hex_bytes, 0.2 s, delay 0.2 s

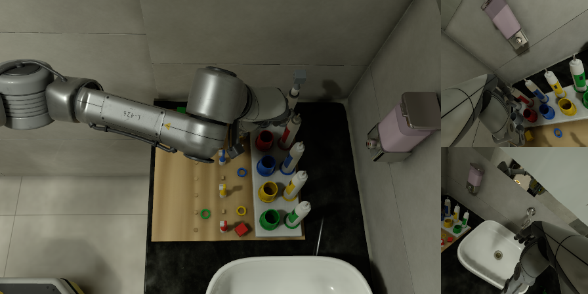R -3 538 -74, 0 100 0, 100 0 0, 104, tips 9 -10 133, 25 112 135, 7 113 135, -11 113 131. L 119 744 359, -2 100 9, -93 1 -36, 35, tips 13 -14 129, 17 -83 126, 7 -47 81, -11 -43 71. Camera 926, 4 92 39, 100 -5 0

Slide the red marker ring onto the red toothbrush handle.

8028008008008007FF0008008008008008008008008008008008008006FF8BB8F27FC82C71ACFE80A7E67FE7F780A801800800800800800800
